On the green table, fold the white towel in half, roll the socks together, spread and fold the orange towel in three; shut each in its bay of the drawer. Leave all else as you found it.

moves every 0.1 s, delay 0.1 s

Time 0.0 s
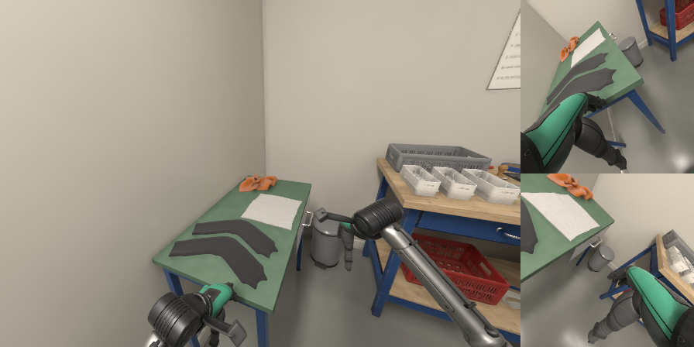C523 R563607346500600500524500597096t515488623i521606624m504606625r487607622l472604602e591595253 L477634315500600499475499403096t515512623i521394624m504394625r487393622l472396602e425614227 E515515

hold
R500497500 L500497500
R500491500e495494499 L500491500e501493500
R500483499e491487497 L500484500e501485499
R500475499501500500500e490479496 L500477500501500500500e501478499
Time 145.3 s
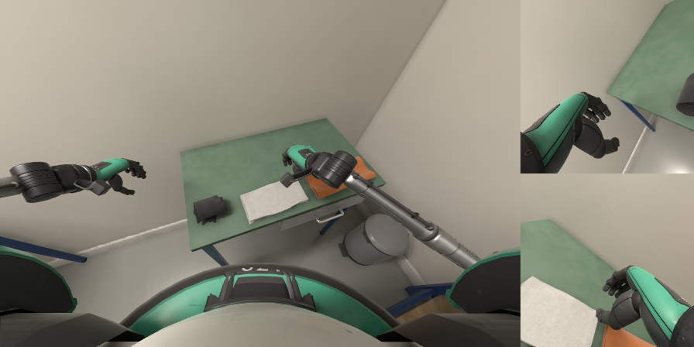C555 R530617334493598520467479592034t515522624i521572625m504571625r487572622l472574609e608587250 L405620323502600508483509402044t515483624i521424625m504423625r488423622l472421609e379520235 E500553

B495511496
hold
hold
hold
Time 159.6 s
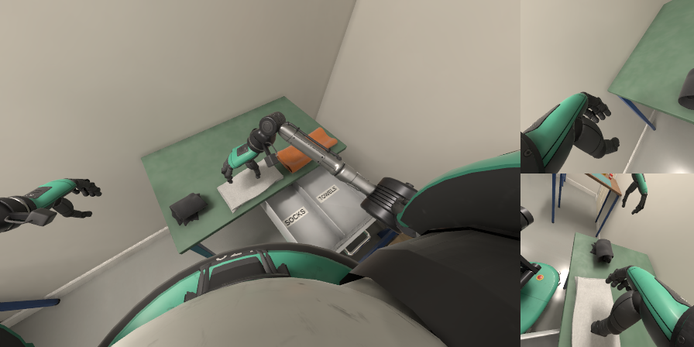C558 R491629323507599493401506484078t515500624i521593626m504593625r487594621l473595607e577591285 L385619296500600508507508401044t515483624i521424625m504423625r488423622l472421609e381519203 E486556

R486514498501482504500
R492522500502483504500
R498528502503484503500
R501532503503484503500
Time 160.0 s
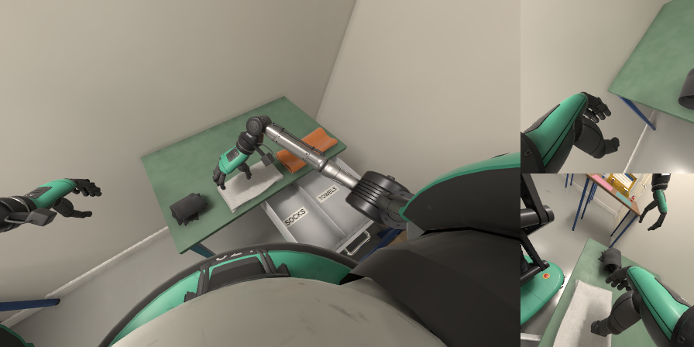C558 R485634322504600496409502459078t515500624i521593626m504593625r487594621l473595607e570591288 L385619296500600508507508401044t515483624i521424625m504423625r488423622l472421609e381519203 E486556

R502533504503485504500
R502525502503488503500
R502512501
hold
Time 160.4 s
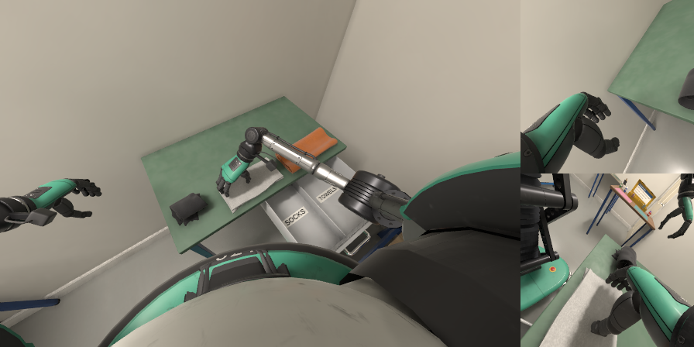C558 R485647324500600500419500441078t515500624i521593626m504593625r487594621l473595607e566591289 L385619296500600508507508401044t515483624i521424625m504423625r488423622l472421609e381519203 E486556

R500500500500500500500
hold
hold
R500501500
R500506500
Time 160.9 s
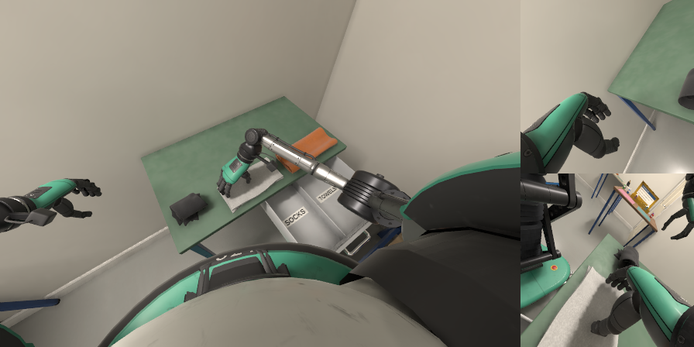C558 R485648324500600501420500440078t515500624i521593626m504593625r487594621l473595607e566591289 L385619296500600508507508401044t515483624i521424625m504423625r488423622l472421609e381519203 E486556

R500509500
R500510500
R500508500t500505500i500496500m500494501r500494500l500495502
Rt500511500i500490500m500488501r500488500l500490502
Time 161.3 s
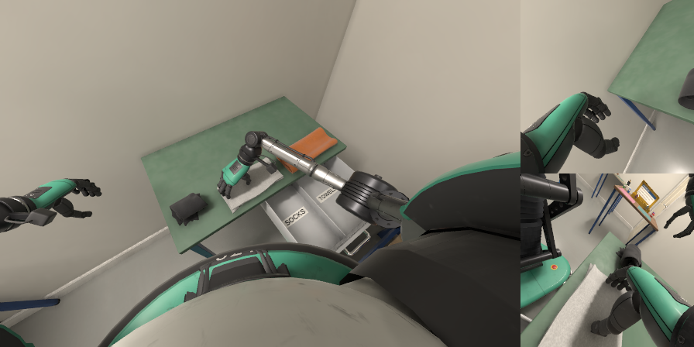C558 R485651324500600501420500440078t515500624i521593626m504593625r487593621l473595607e565591289 L385619296500600508507508401044t515483624i521424625m504423625r488423622l472421609e381519203 E486556

R501504500t500512500i500490500m500488500r500487500l500489502
R501505500t500512500i500489500m500488500r500489500l500490500
R502505500t500509500i500491500m500495500r500495500l500496500
R502506500t500504500i500496500m500495500r500497500l500497500
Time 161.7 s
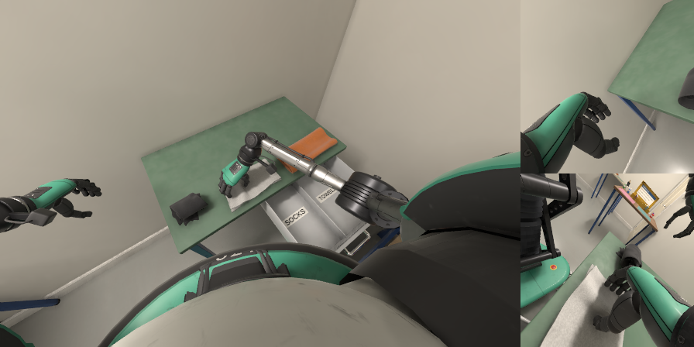C558 R484651324499600501420500440056t515511624i521583626m504580625r487579621l473581609e565591289 L385619296500600508507508401044t515483624i521424625m504423625r488423622l472421609e381519204 E486556

Rt500503500i500495500
Rt500504500
Rt500501500i500499500m500499500r500498500l500498500
Rt501507500i500496500m500498500r500496500l500496500
Rt501513499i500493499m500497500
Rt501516498i500491499m500496500
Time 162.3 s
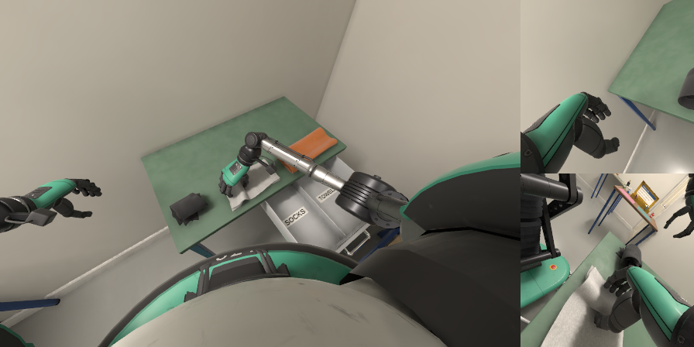C558 R484651324499600501420500440051t515513624i521579626m504578625r488576621l473578609e564591289 L385619296500600508507508401044t515483624i521424625m504423625r488423622l472421609e381519204 E486556

Rt501514498i500491499m500495500r500497500l500497500
R502505500t501511498i500492499m500494499r500495500l500495500
Rt501508498i500493499m500494499r500494500l500494500
Rt501506499i500493499m500495500r500495500l500495500
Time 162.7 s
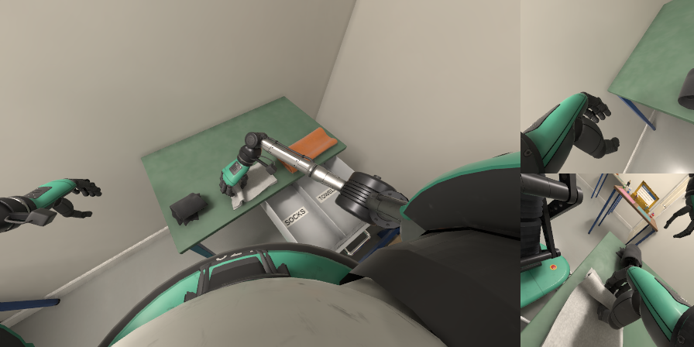C558 R484652324499600501420500440029t515528623i521571625m504572624r488571621l473573609e564591289 L385619296500600508507508401044t515483624i521424625m504423625r488423622l472421609e381519204 E486556

Rt500505499m500496500r500496500l500496500
Rt500505500i500495500m500497501r500497500l500497500
Rm500497500r500497500l499497500
R500499501500500500500t500505499i499495499m500497500r500497500l500497500
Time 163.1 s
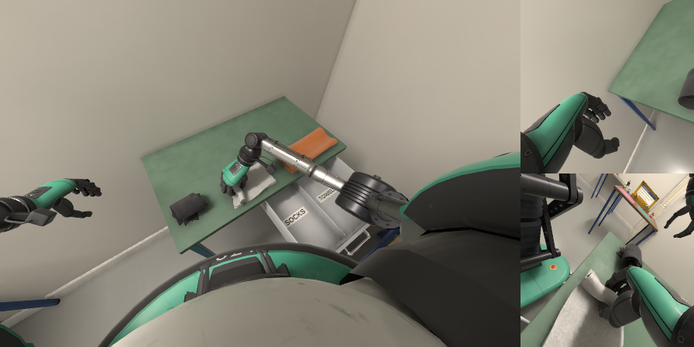C558 R484652324499600501420500440019t516533622i521566624m504567624r488566621l473568609e564591289 L385619296500600508507508401044t515483624i521424625m504423625r488423622l472421609e381519204 E486556

R503489502t500506499i499494499m500496500r500496500l500496500
R508477505500500499500
R510466506t500505499i500496500m500497500r500497500l500497500
R508462506t500505499i500495500m500497500r500497500l500497500
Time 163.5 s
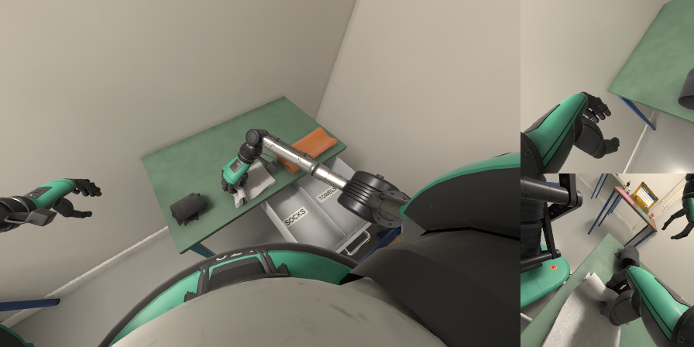C558 R486647325499600501420500440012t516536622i520562624m504564624r488562622l473564609e567591289 L385619296500600508507508401044t515483624i521424625m504423625r488423622l472421609e381519203 E486556

R505473503t500506498i500495499m500496499r500497500
Ri500494498r500497500l500498500
R500498500t500507498m500496499l500498500
Ri500495499r500498500
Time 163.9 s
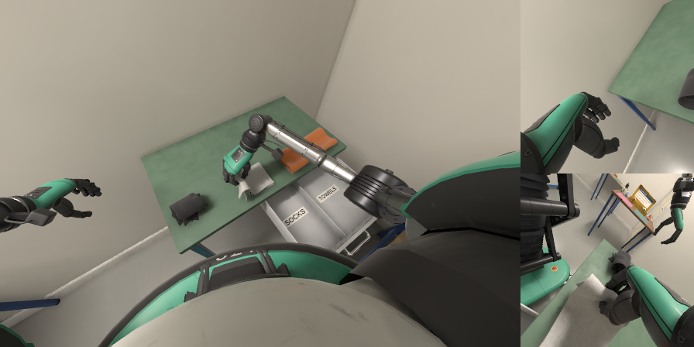C558 R488637326500600501420500440009t516536622i520561624m504561624r488559622l473561609e569589291 L385619296500600508507508401044t515483624i521424625m504423625r488423622l472421609e381519203 E486556

hold
Ri500494499
Rt500508498m500497499r500499500l500499500
hold
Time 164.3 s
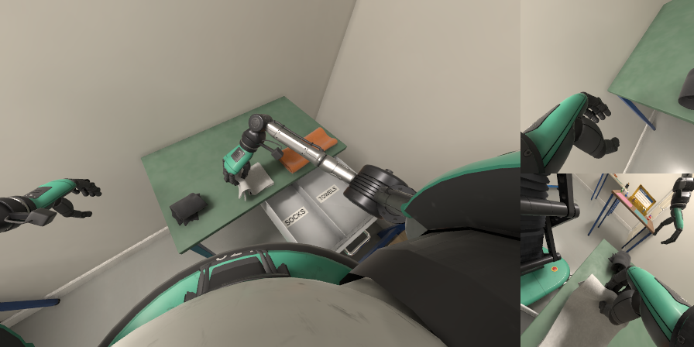C558 R488636326500600501420500440009t516536622i521560625m504560625r487557622l473559609e569589291 L385619296500600508507508401044t515483624i521424625m504423625r488423622l472421609e381519203 E486556

Ri500494498m500496499r500498500l500499500
Rt500509497i500493498l500499500
hold
Rl500499500
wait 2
R509490506496503506500m500496499
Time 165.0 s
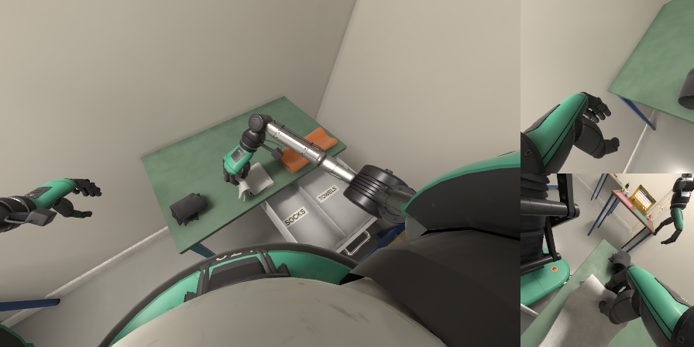C558 R488636326500600501420500440008t517537623i521560625m504560625r487556622l473557609e569589291 L385619296500600508507508401044t515483624i521424625m504423625r488423622l472421609e381519203 E486556

R518480511492506512500
R524474513490508515500r500499500
R523474511490509514500l499499500
R518478507494512510500t500509497
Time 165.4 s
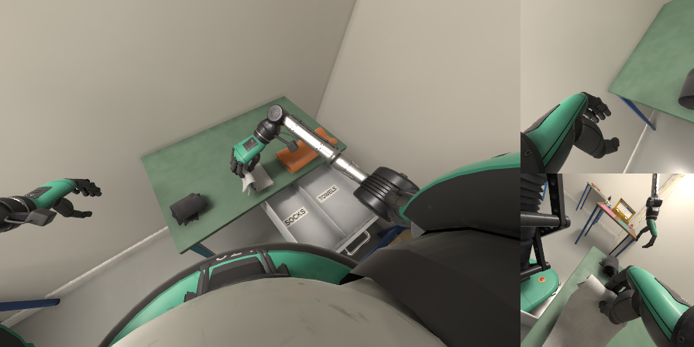C558 R494628330484598491417481448008t516537623i521560625m503560625r487555622l473557609e575589289 L385619296500600508507508401044t515483624i521424625m504423625r488423622l472421609e381519203 E486556

R512483503497516504500
R509486501499519501500
R508486501500520500500
R509487501500520500500m501495498
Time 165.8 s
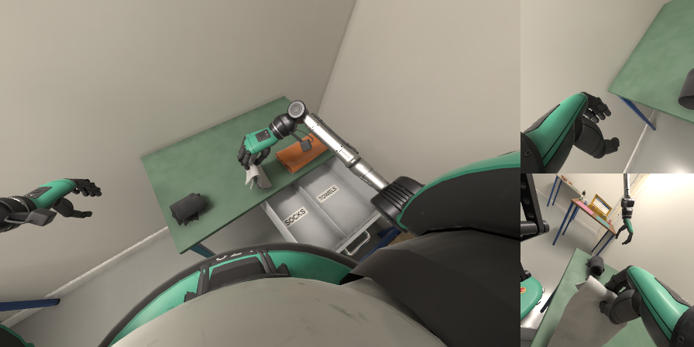C558 R499621331475597492408474470008t515537623i521560625m503560625r487555622l472556609e584590284 L385619296500600508507508401044t515483624i521424625m504423625r488423622l472421609e381519203 E486556

R508486500500519501500
R508485500500519501500i499492498
R508485500500519500500
R509486500500520500500
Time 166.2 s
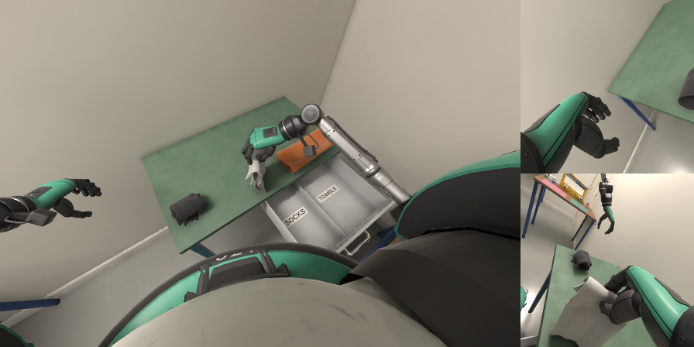C558 R502615332473596499404473496008t515537623i521560625m504560625r487555622l472556609e592590276 L385619296500600508507508401044t515483624i521424625m504423625r488423622l472421609e381519203 E486556

R509487500500520500500t502510497r500498499
R510488501500519500500
R511488501500519500500l500499500
R512490501500520500500r500499500
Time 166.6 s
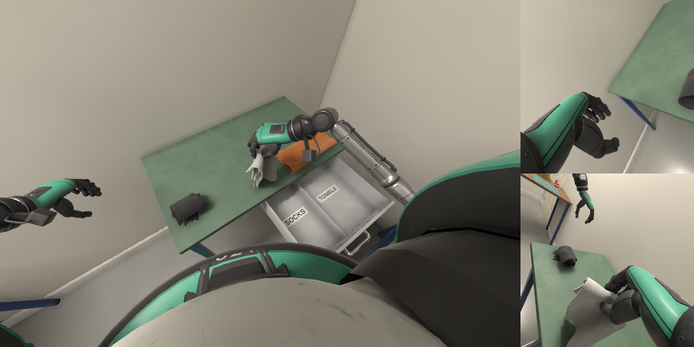C558 R506610332474596506406473523008t514536623i520559625m504560625r487554622l472556609e598589270 L385619296500600508507508401044t515483624i521424625m504423625r488423622l472421609e381519203 E486556

R514490501500519500500
R523489503499516497500
R533489506497512494500
R543492509495510493500m500495498
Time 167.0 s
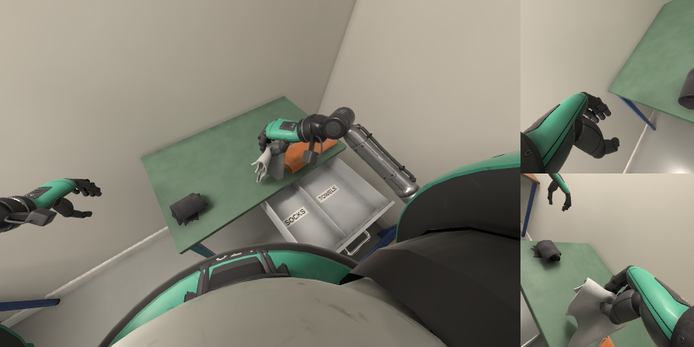C558 R514605334479597511415476546008t514536623i520559625m504560625r487554622l472555609e603588263 L385619296500600508507508401044t515483624i521424625m504423625r488423622l472421609e381519204 E486556

R550497510493509492500t503511497e519484495
R554499510493508491500e518484494
R555500511493508491500i500493498
R555501511494508491500m500495498
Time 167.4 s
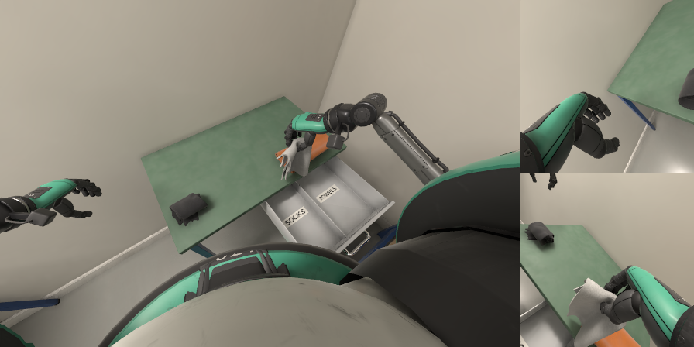C558 R535604337491599505419490558008t513536623i520558625m504559625r487554622l472555609e611582261 L385619296500600508507508401044t515483624i521424625m504423625r488423622l472421609e381519203 E486556

R554501511494508491500t503512496r500499500
R553502509493508491500i500493497l500499500
R552503507493508492500m500495498r500498500
R549508500494507492500
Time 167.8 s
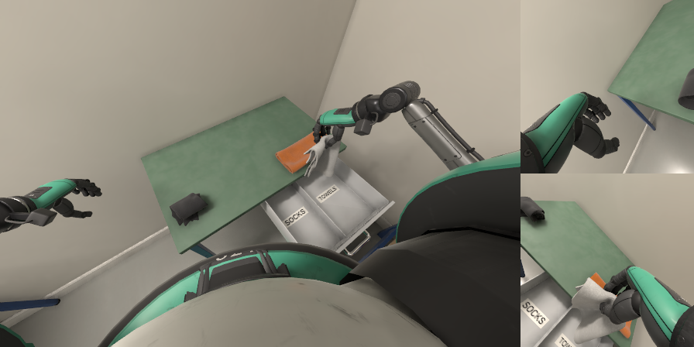C558 R558605341503600496426505567008t513535623i521558625m504559625r487554622l472555609e617575259 L385619296500600508507508401044t515483624i521424625m504423625r488423622l472421609e381519203 E486556

R544513491495505493500
R538519480496501495500
R533523472498497497500
R529528465498496497500
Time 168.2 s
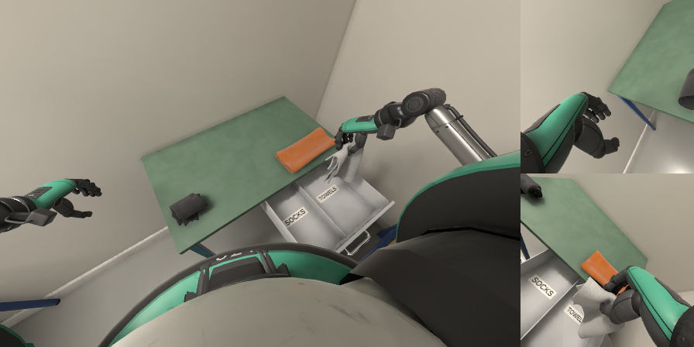C558 R576611336510599489430515570008t513535624i521557625m504559625r487553622l472554609e620573251 L385619296500600508507508401044t515483624i521424625m504423625r488423622l472421609e381519203 E486556

R527530462498496497500
R526531461498496497500
R525531463498497498500
R523529467499504499500
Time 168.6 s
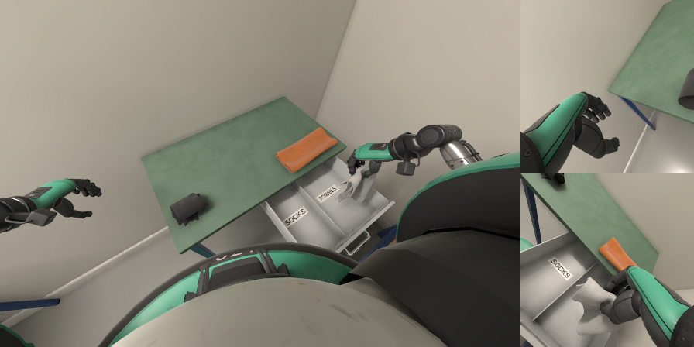C558 R587623321514598488427518566008t513535624i521557625m504558625r487553622l472554609e617575234 L385619296500600508507508401044t515483624i521424625m504423625r488423622l472421609e381519203 E486556

R520527472501512501500
R517525475502517502500
R516524477503519502500
R515524478503519501500
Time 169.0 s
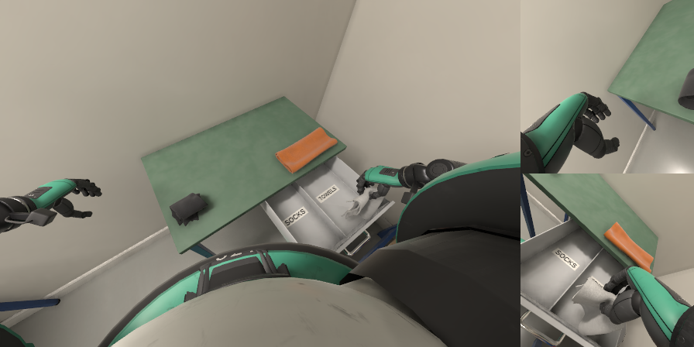C558 R595634310510599488439515578007t513535624i521557625m504559625r487553622l472554609e610577217 L385619296500600508507508401044t515483624i521424625m504423625r488423622l472421609e381519203 E486556

R514523479502518501500
R509515486501511501500
hold
hold
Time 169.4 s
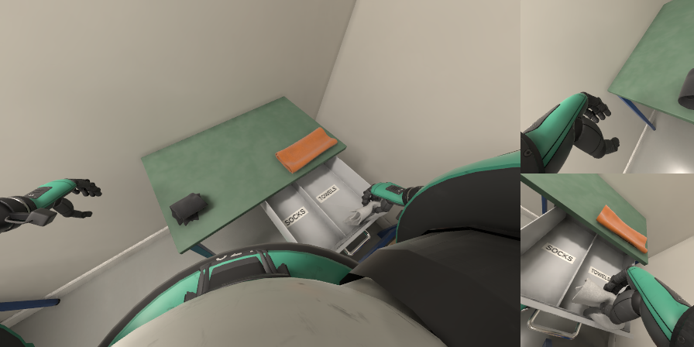C558 R600642303505599489456512589007t513535623i521557625m504559625r487553622l472554609e601578206 L385619296500600508507508401044t515483624i521424625m504423625r488423622l472421609e381519204 E486556

hold
hold
hold
R499499501
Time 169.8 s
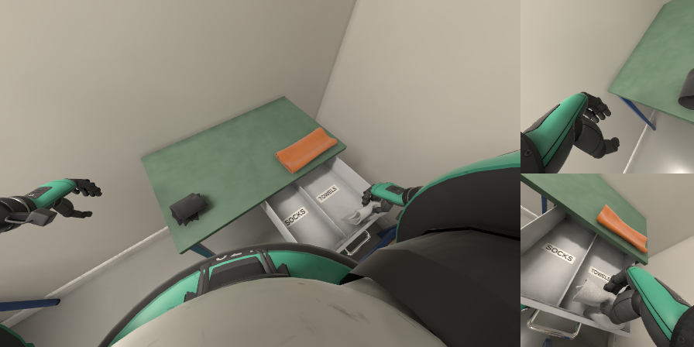C558 R600642303506599489456512589007t513535623i521557625m504559625r487553622l472554609e601578206 L385619296500600508507508401044t515483624i521424625m504423625r488423622l472421609e381519203 E486556

hold
hold
R500500500500501500500
hold
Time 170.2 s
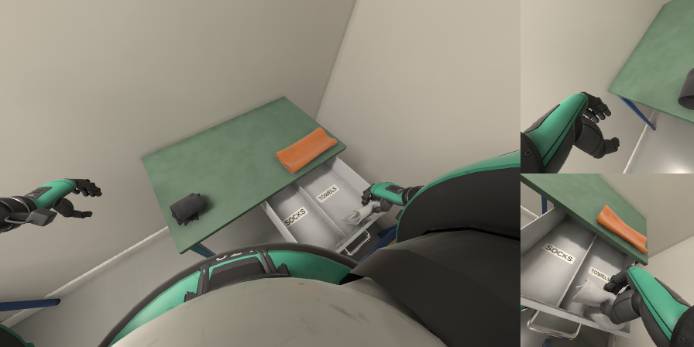C558 R599642303506599489456512589007t513535623i521557625m504559625r487553622l472554609e601578206 L385619296500600508507508401044t515483624i521424625m504423625r488423622l472421609e381519203 E486556

R500500500
hold
hold
hold
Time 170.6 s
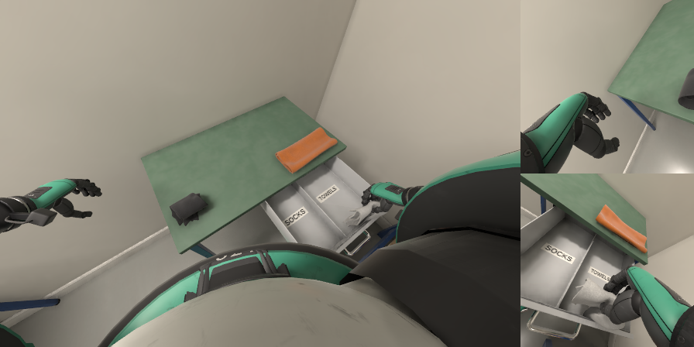C558 R599642303505599489456512589007t513535623i521557625m504559625r487553622l472554609e600579206 L385619296500600508507508401044t515483624i521424625m504423625r488423622l472421609e381519203 E486556

hold
hold
hold
hold
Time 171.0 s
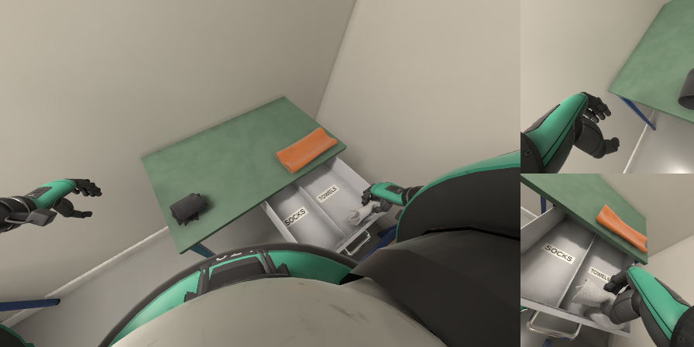C558 R599642303505599489456512589007t513535623i521557625m504559625r487553622l472554609e600579206 L385619296500600508507508401044t515483624i521424625m504423625r488423622l472421609e381519203 E486556

hold
hold
hold
hold
